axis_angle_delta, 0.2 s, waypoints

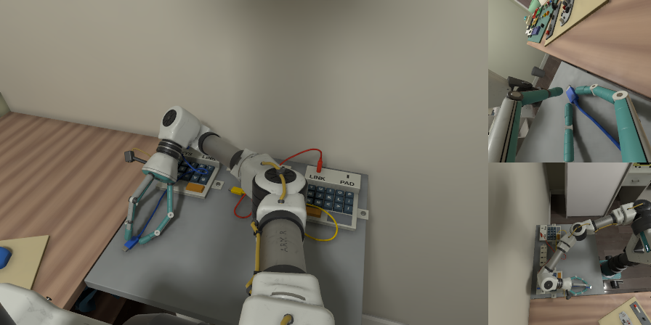R 369 191 16, -85 9 -52, 51 -6 -86, 28, tips 0 -21 200, 18 8 199, -18 8 199. Base. Camera -21 -202 673, 71 22 -67, 28 -96 -2

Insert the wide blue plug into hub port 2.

position: 0.0 0.0 -0.1; rotation: -0.95 0.26 -0.16 0.1; gripper: 0.2; thumb: 0.0 0.8 0.0; index: -0.7 -0.1 -0.1; middle: 0.7 -0.1 -0.1
base: 0.0 0.0 0.0
